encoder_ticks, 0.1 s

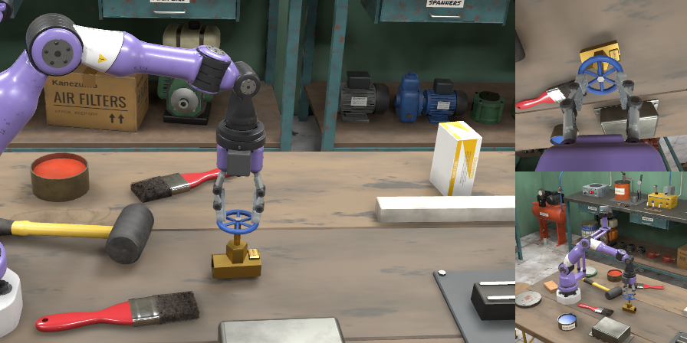R joints -11 33 78 0 69 110, 383 71 114, 1 0 -100, 98 -17 1, 39. Camera 246 -952 748, 14 87 -48, 99 -13 5
1928,2421,2938,2052,2828,3302,39

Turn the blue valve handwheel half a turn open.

1931,2436,2947,2044,2812,3066,35
